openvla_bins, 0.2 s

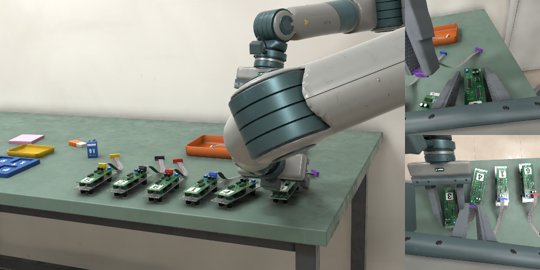R 115 25 1298, -15 99 -4, -82 -10 57, 17. L 189 99 1319, 37 27 89, 92 5 -40, 54. Camera 446, -4 -97 -24

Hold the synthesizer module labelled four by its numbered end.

122 135 128 128 133 129 0 121 116 109 128 128 128 108
